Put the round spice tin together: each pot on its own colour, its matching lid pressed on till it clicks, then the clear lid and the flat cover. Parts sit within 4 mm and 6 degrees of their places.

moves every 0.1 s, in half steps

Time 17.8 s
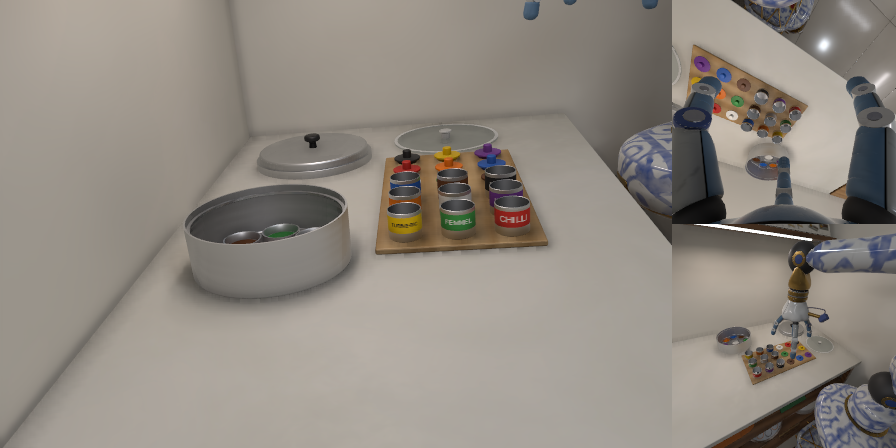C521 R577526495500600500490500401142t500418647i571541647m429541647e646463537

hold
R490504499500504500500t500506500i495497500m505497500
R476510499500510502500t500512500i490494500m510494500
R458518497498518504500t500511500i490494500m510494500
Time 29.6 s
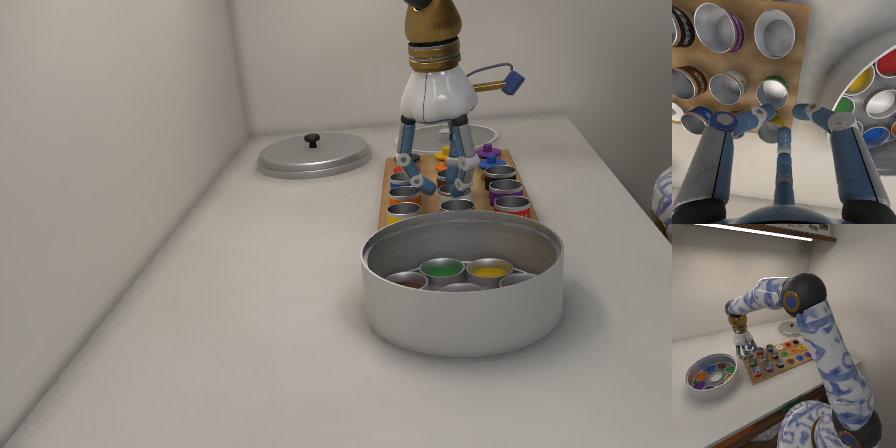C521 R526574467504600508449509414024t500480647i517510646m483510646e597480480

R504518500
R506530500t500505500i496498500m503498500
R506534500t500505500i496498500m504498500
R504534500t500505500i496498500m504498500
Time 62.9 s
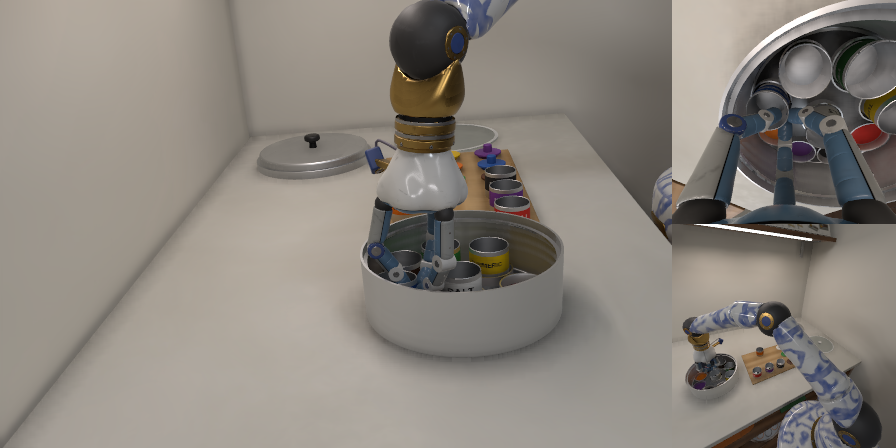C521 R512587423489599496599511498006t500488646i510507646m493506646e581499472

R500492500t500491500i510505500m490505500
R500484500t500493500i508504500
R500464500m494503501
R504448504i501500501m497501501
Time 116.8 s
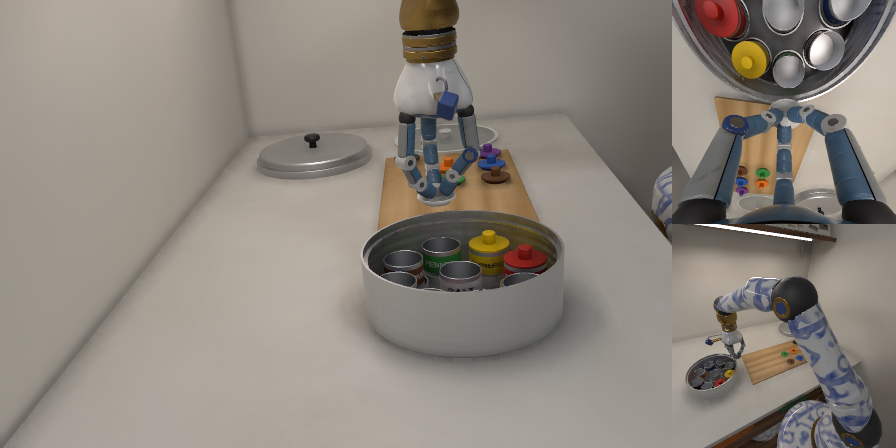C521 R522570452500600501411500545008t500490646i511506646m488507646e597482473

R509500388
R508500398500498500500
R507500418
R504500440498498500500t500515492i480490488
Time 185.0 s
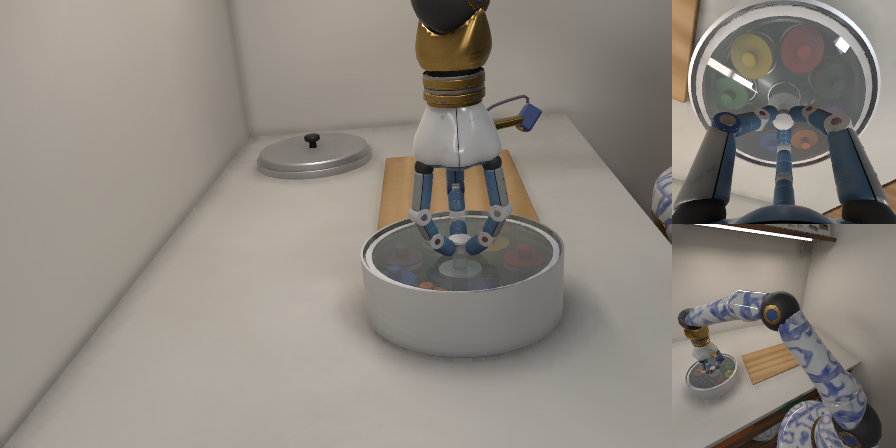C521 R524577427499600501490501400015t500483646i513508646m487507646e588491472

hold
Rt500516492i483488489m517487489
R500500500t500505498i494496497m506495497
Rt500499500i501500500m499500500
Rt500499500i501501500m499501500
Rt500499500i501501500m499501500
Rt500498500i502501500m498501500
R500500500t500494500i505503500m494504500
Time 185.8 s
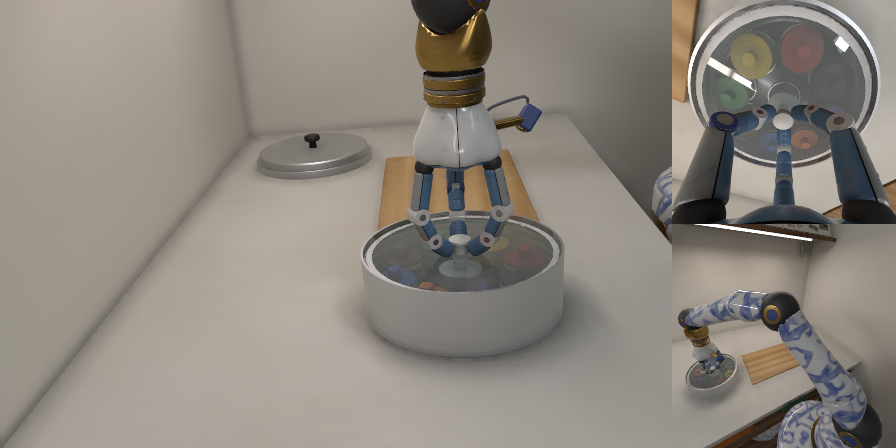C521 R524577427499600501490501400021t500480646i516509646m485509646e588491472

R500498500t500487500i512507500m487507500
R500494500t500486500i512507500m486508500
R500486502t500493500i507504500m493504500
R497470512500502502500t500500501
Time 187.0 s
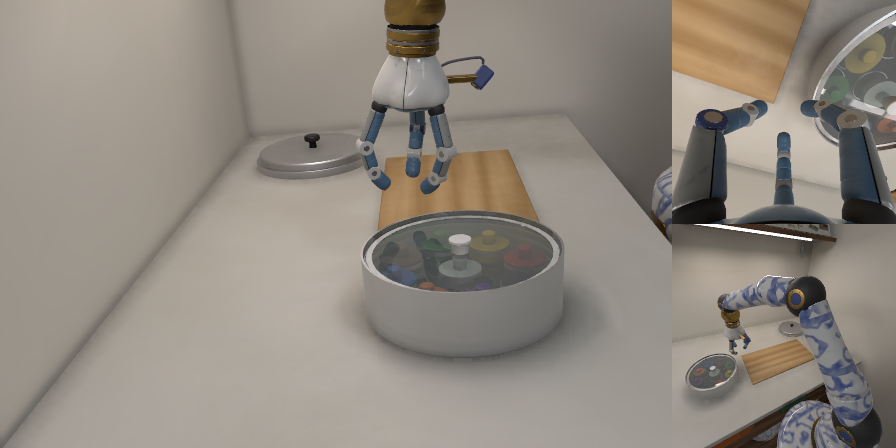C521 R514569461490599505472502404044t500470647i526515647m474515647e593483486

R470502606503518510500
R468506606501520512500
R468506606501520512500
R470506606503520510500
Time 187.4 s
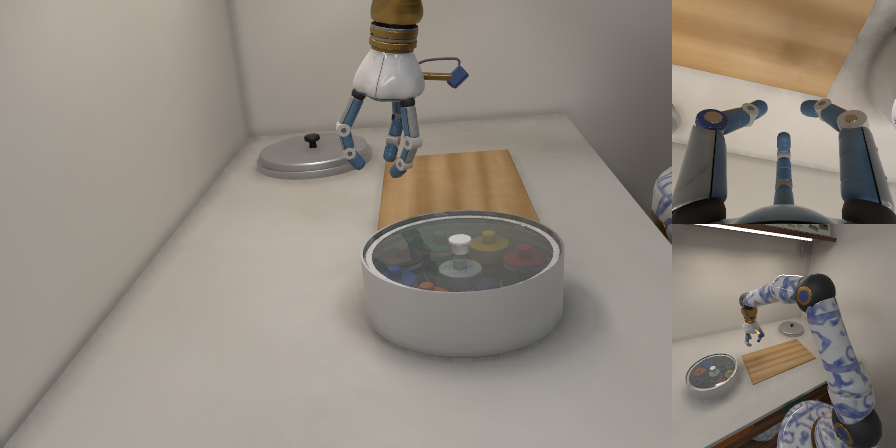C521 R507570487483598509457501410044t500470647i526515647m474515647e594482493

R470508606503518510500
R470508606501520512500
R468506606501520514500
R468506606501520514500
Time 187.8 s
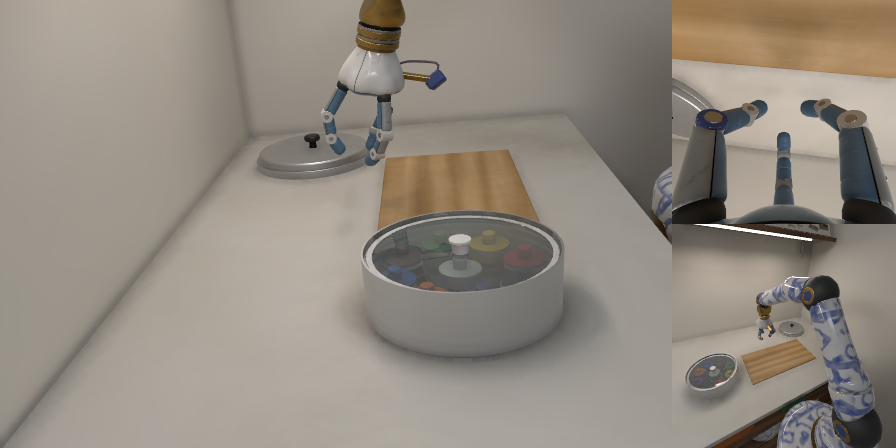C521 R500571510476596513445497417044t500470647i526515647m474515647e592483500

R467506608499520512500
R470508606499518512500
R469506608499518514500
R470506606499518514500
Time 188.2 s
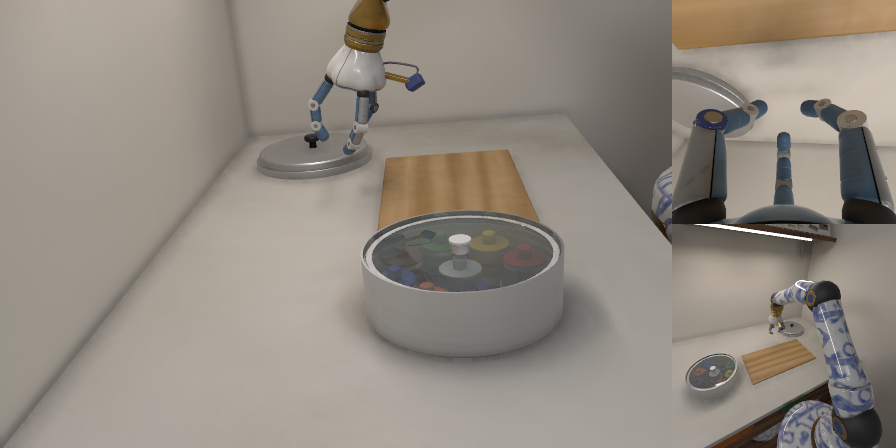C521 R494573533470594515434491425044t500470647i526515647m474515647e589487508

R467506608499518514500
R467508608499518514500
R470508606499518514500
R470508606499516512500
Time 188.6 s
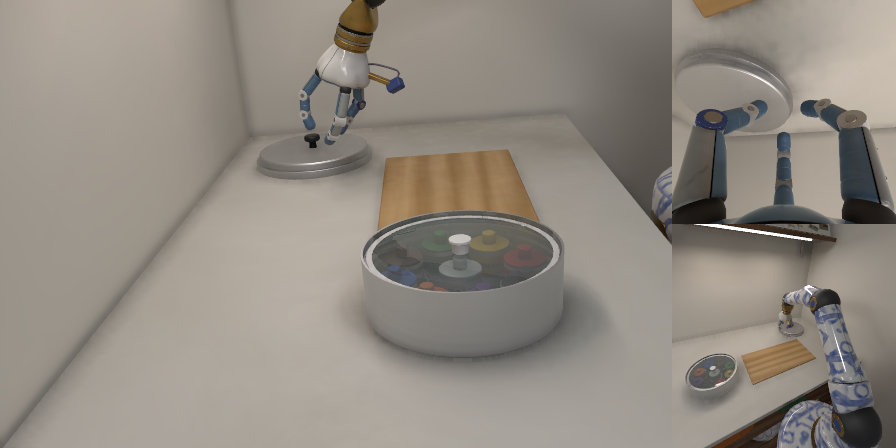C521 R488574556464591519426484434044t500470647i526515647m474515647e585494518

R468506606499516512500
R468506602499514512500
R472506592499512512500
R477508575499510510500
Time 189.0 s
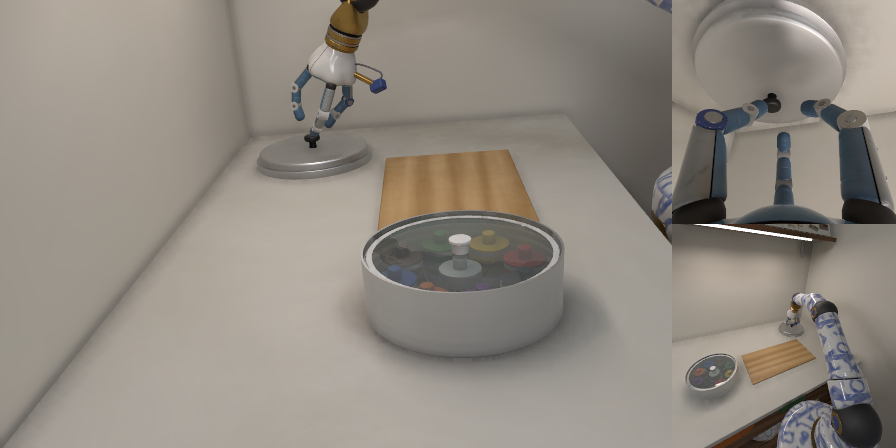C521 R482576577459589521422478442044t500470647i526515647m474515647e581507528

R483508551500506506500
R492504526500504504500
hold
R500500500
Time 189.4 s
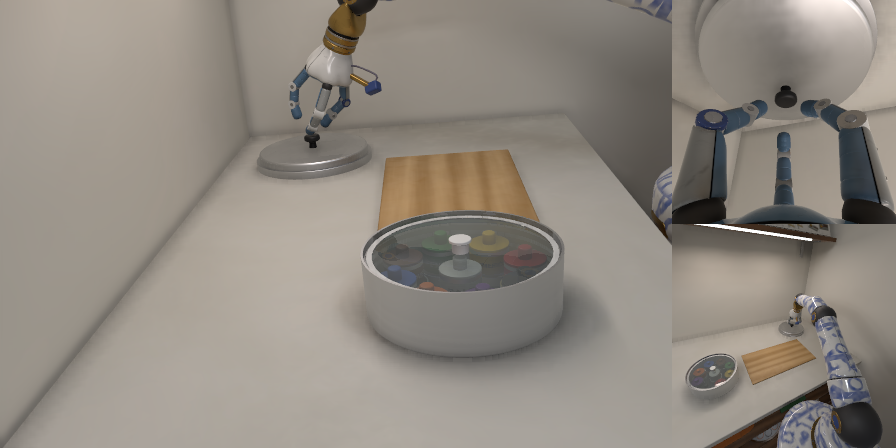C521 R480577581458588522421476444044t500470647i526515647m474515647e579513531

hold
R498502498t500503500i497498500m503498500
R498516496500498500500t500505500i496497500m505497500
R498534496i496497500m505497500
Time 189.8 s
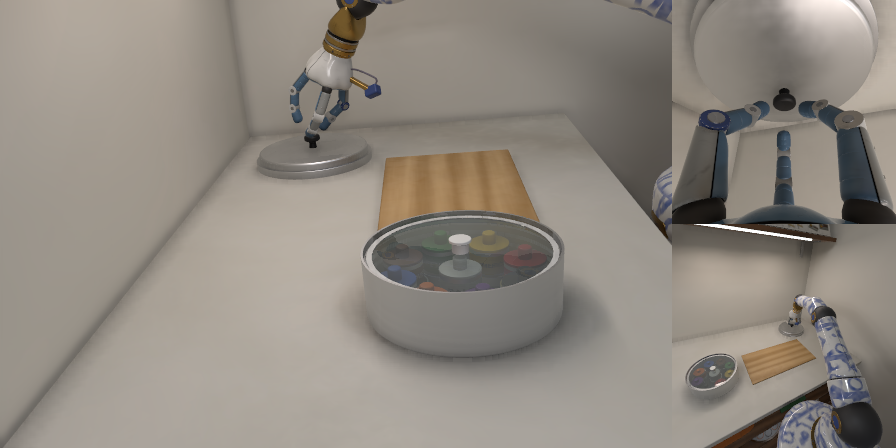C521 R480579581458588522421476443037t500473647i523514647m477513647e579513531

R498542498t500505500i495497500m505497500
R500536498t500505500i495497500m505497500
R500520500t500505500i495497500m505497500
Rt500505500i495497500m505497500
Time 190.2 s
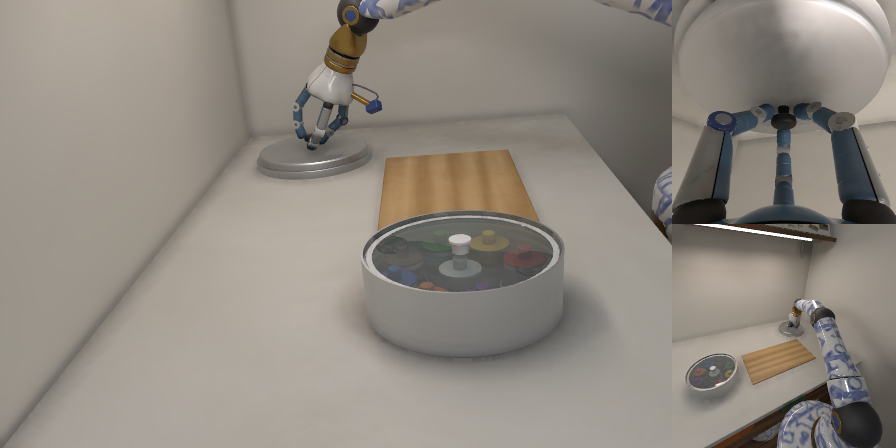C521 R480585581458588522421476443025t500480646i517510647m481510648e578515532

Rt500504500i495497499m501500499
Rt500504501i495497500
Rt500504499i493496497m510495496
Rt500513493i481489488m523487487
R500504498t500522486i471483477m533481477
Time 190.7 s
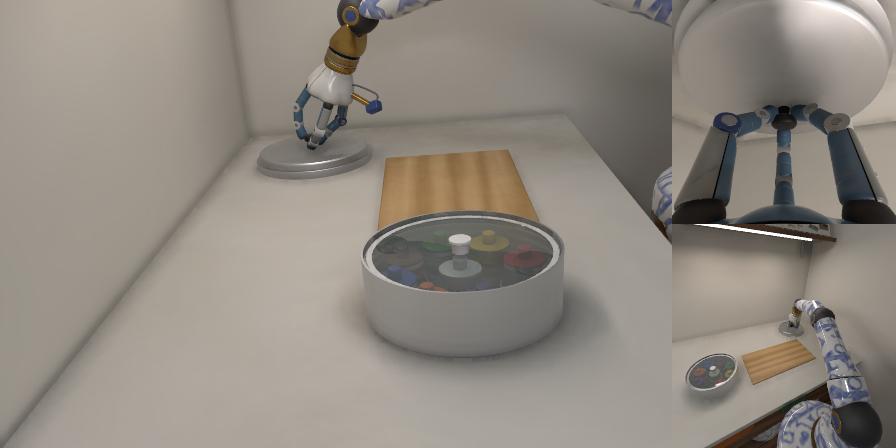C521 R480585581458588522421476443019t500484646i514508647m483510647e578515532

Ri471483478m533481477
Rt500515491i478488485m526485484
R500496500t500515492
R500482500500500498500t500517490i475487482m528483481
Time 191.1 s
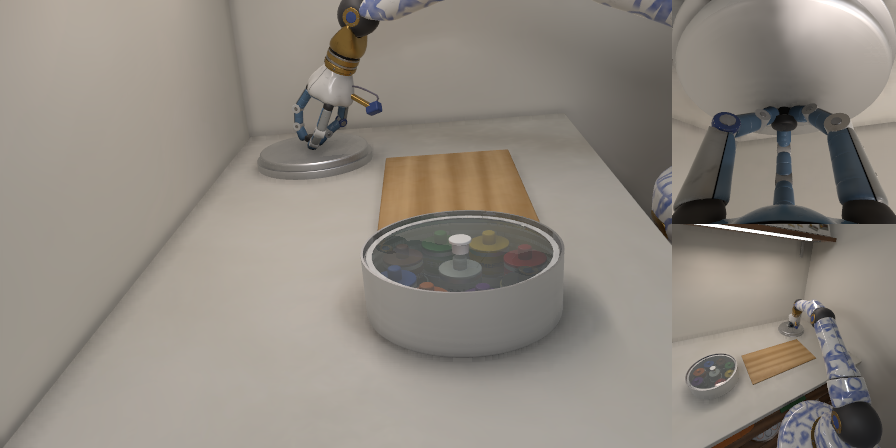C521 R480585581458588522421476443017t500485645i514508646m484509646e578515532

R502464494500498498500t500520488i472485479m531482478
R512456465500492500500t500518490i474487482m528483481
R526454435500484500500t500516491i476488484m526484483
R536460410500478500500t500519489i473487481m529482479
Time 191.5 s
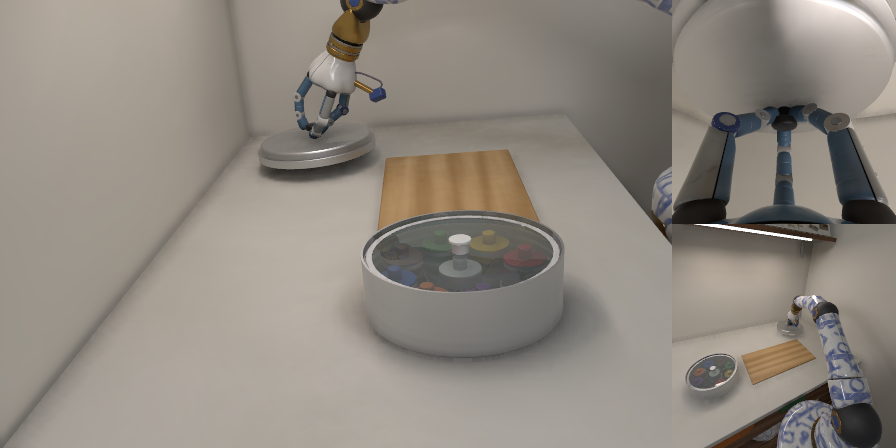C521 R481579576457588520423476440017t500485645i514507646m484509646e582506529

R538470398500474500500t500521487i470485478m532481476
R541476392500470498500t500523487i469484477m533480475
R541478392500468498500t500522487
R540478394498468498500i469484476
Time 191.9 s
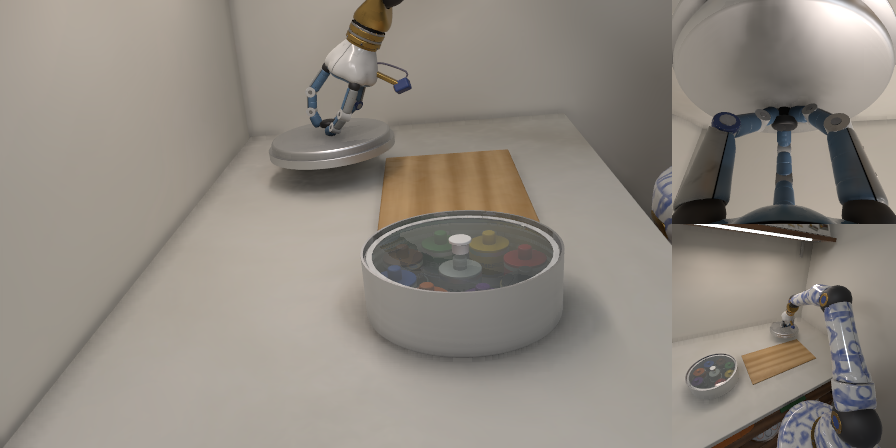C521 R490573552454588511439477424017t500485645i513508645m484509646e592489522

R541478392498468498500
R541478392498466498500
R540478394498466500500
R540478394498466500500
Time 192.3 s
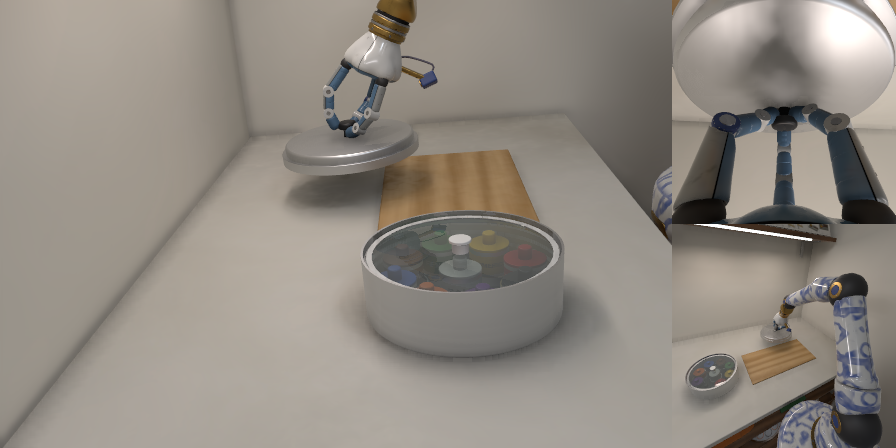C521 R498568529453588499458477412017t500485644i513508645m484509646e601480518

R539478392500466498500
R537478392500466498500
R538478394498466498500
R540476394498466500500
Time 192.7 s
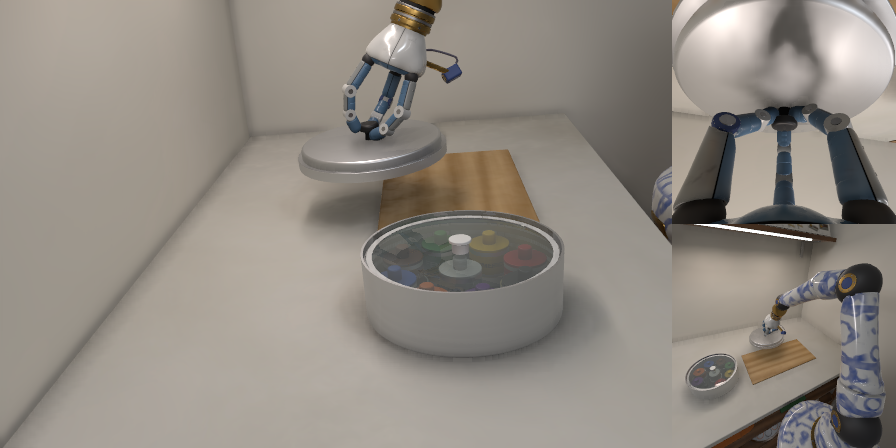C521 R506564506454588488480477405017t500485644i513508645m484509646e608474513

R538478394498466500500
R539480392498468498500i469485476m533479475
R539484392500468498500
R536488396500470500500
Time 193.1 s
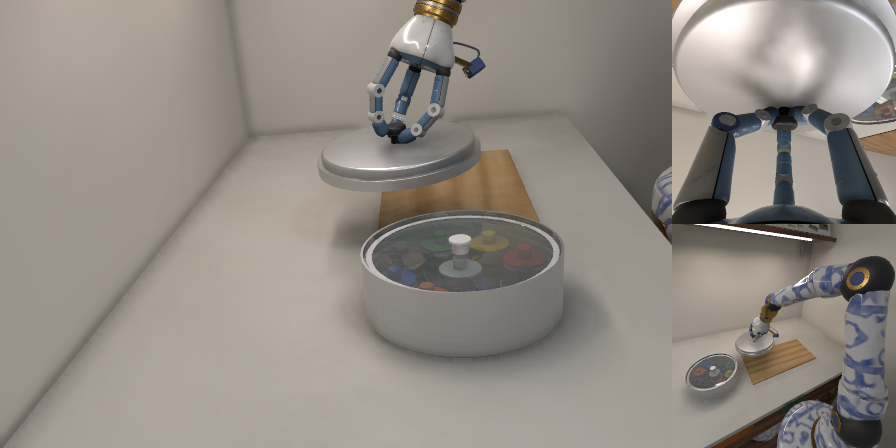C521 R514560483459588478503477403017t500485644i513508645m484509646e613471508

R534494402498474500500
R527496423498480500500
R519498445498486500500
R512498471
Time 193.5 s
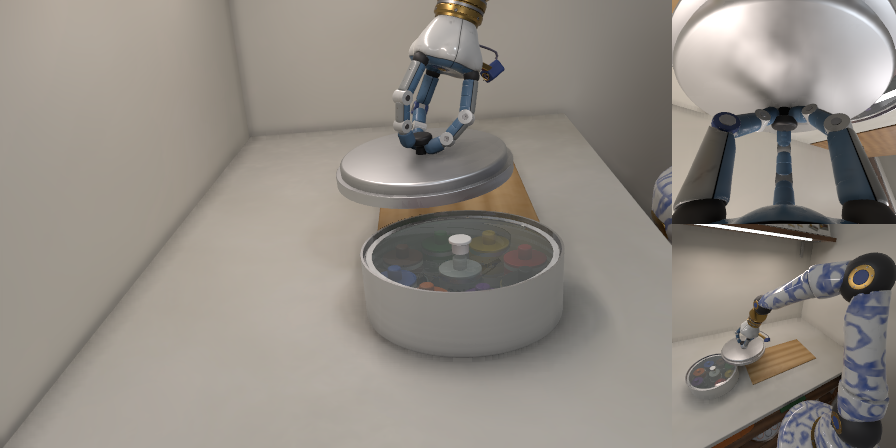C521 R519560466462588472517477404017t500485644i513508645m484509646e614470505

hold
hold
hold
R501500482
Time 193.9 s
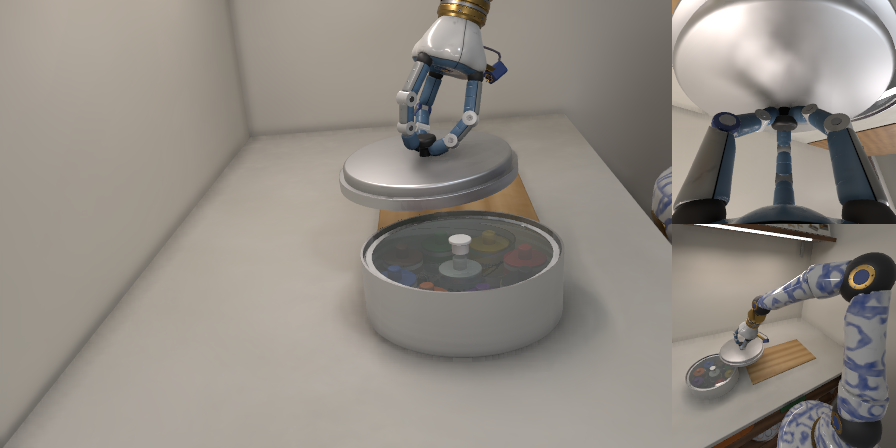C521 R520560464462588471518477404017t500485644i513508645m484509646e614470505

R504502460i469486476m533479474
R510506438
R513508425498500502500
R513508411
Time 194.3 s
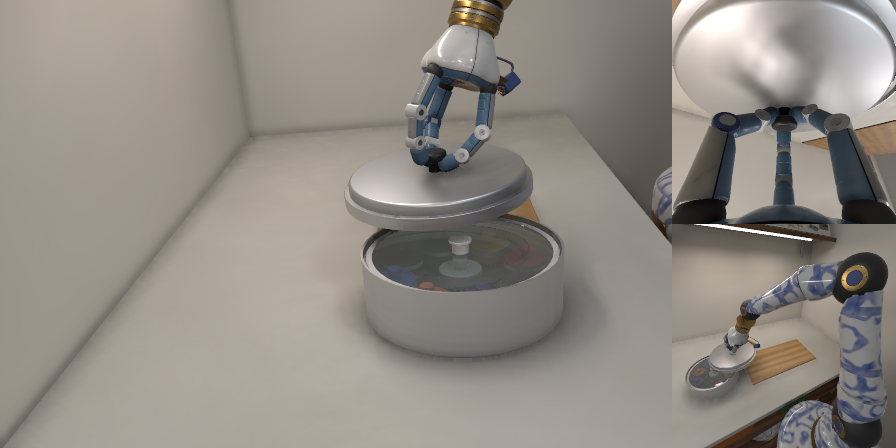C521 R522561450462588471518476405017t500485644i513508645m484509646e612470500

R514508405498500502500
R514508407
R513512417498500502500
R512516437
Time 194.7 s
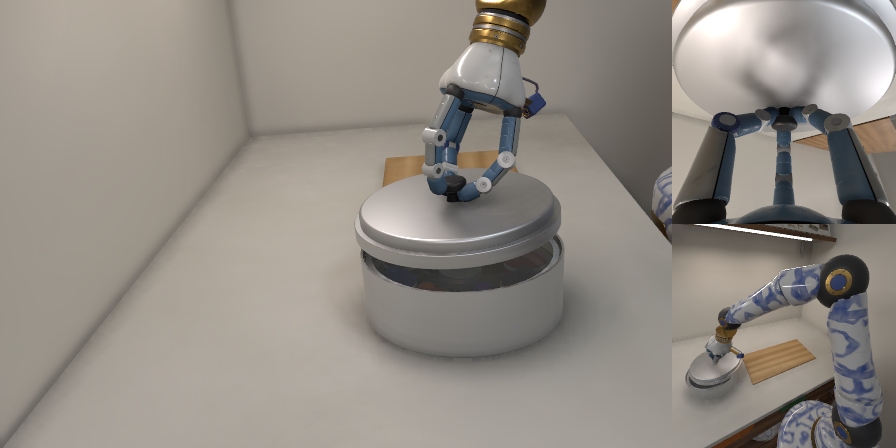C521 R524564431461587470518475405016t500485644i513508645m484509646e609472492

R507520458498500502500
R503520480
R502520494
R502518500
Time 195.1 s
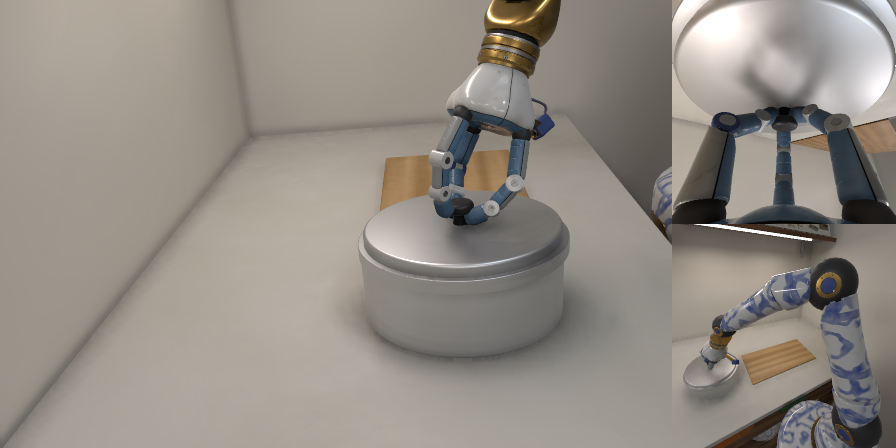C521 R524568427461587469518475405016t500485644i513508645m484509646e606473488

R502518502
R502514502
R502510502
hold
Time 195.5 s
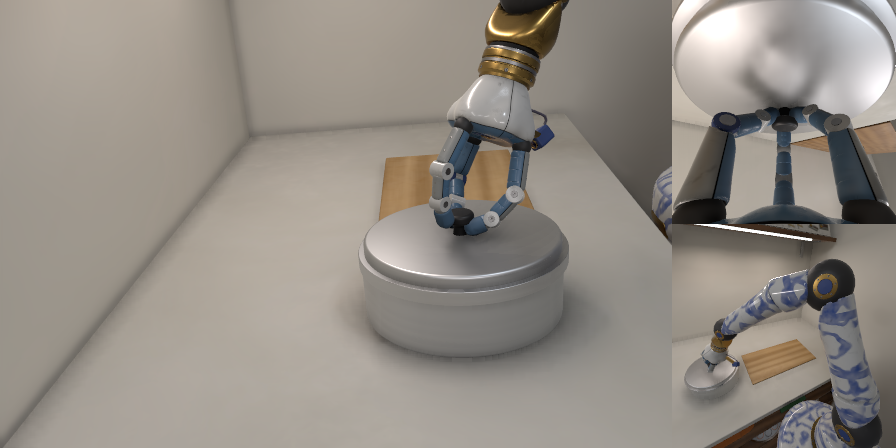C521 R524571427460586469519475405016t500486644i513509645m484509646e605474488

hold
Rt499516492i475489484m526484483
Rt500506498i491496496m510494496
Rt500499500i501500500m500500501
Ri501500500m499500500
Rt500498500i502500500m499500499
Rt500497500i502501500m499501499
R502502500t500492501i507503501m496503499
R502500500t500482502i515507501m490506499
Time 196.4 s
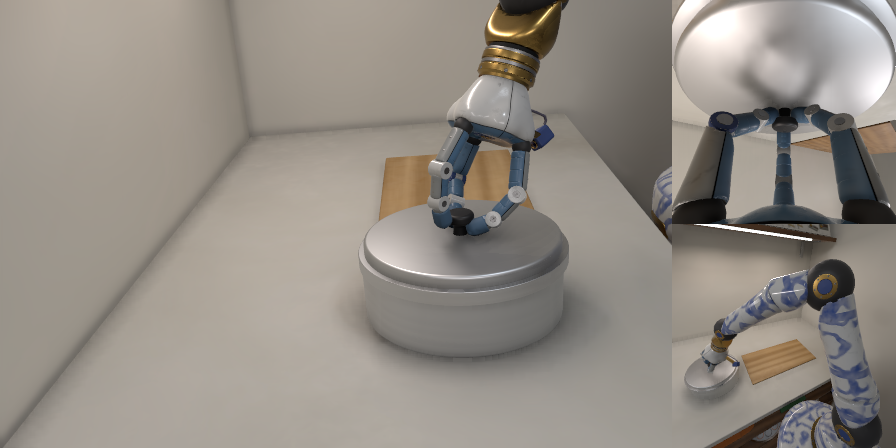C521 R524571427460586469519475405022t500484643i514510645m480511647e605474488

R502494500t500472503i523511501m487508500
R500488502t500465502i529514500m485509500
R498472502t500466500i528513499m488507500
R500454502t500473499i517509499
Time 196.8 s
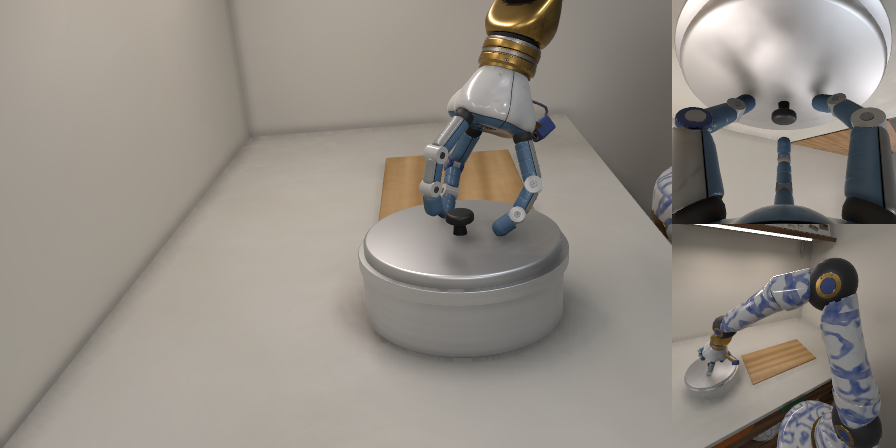C521 R524567427461587469518475405078t500449645i542524645m465520647e606473488

R510432507t500497501i500500501
R521422511t500511502i492497502m498501500
R541426524t500515501i491496501
R558436534t500510500
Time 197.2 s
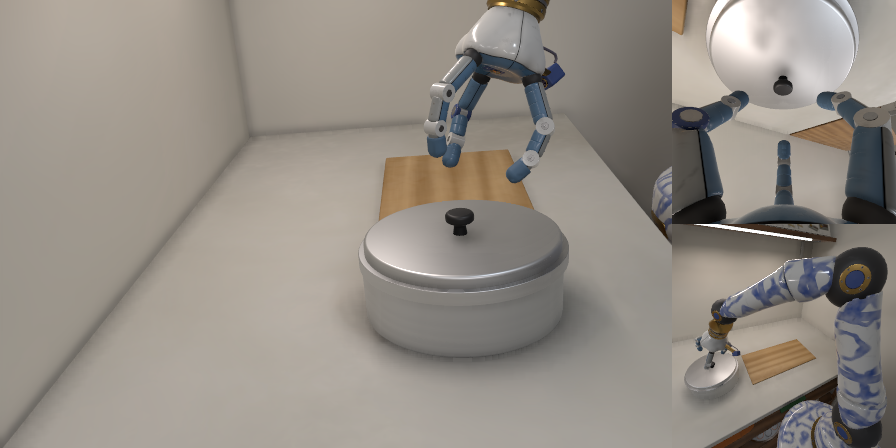C521 R527554429460586469518475405082t500448646i543525646m461522646e617468491

R566448538t500504500
R562458536i499499500
R548470529
R535478520
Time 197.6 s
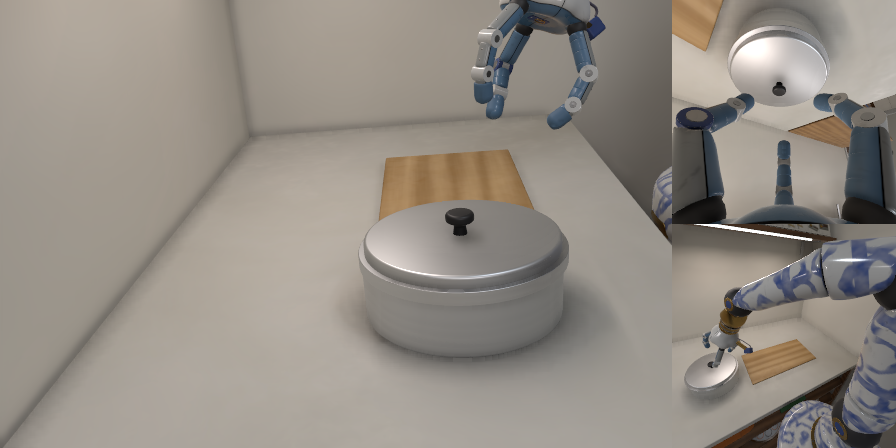C521 R542543437460586469519475405075t500454646i540523646m461523646e636463491

R517488511
hold
hold
hold
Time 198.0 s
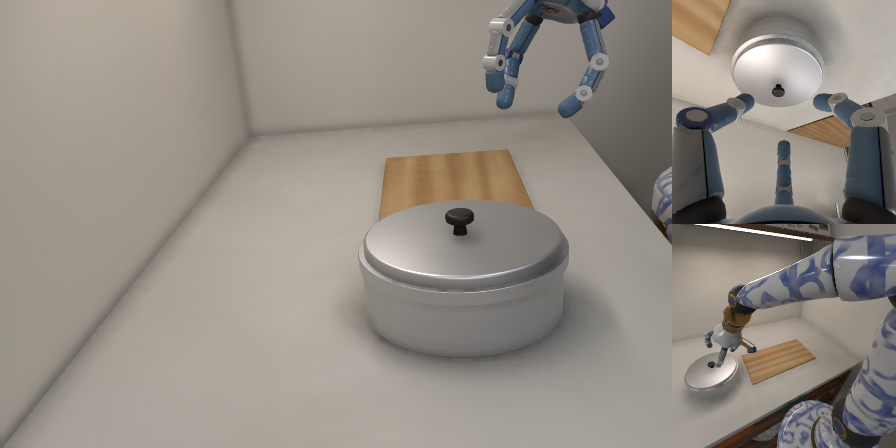C521 R544542438460587469518475405075t500454646i539523646m461523646e639463490

hold
hold
hold
hold
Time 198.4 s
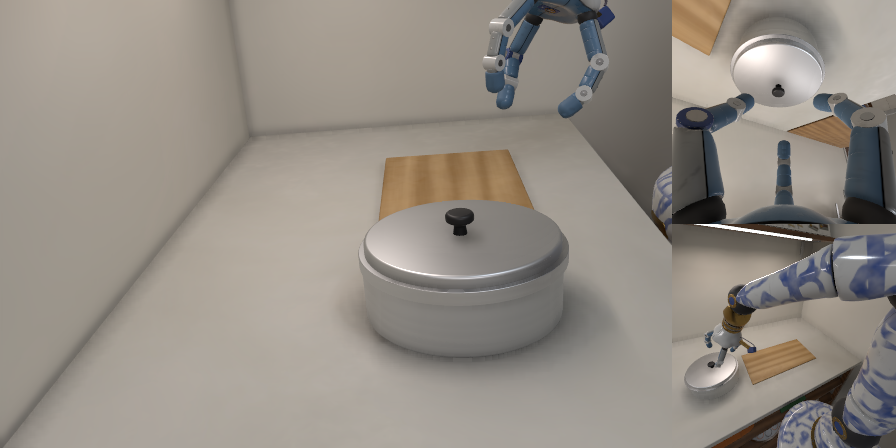C521 R544542438461587469518475405075t500454646i539523646m461523646e639463490

hold
hold
hold
hold
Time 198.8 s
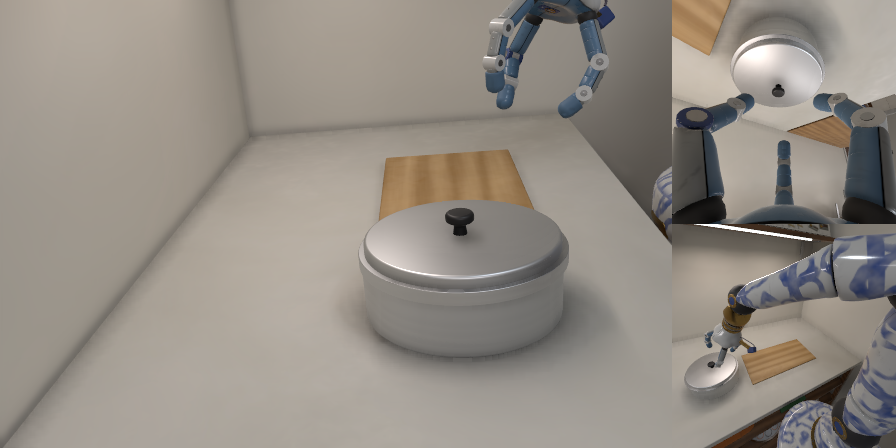C521 R544542438461587469518475405075t500454646i539523646m461523646e639463490

done
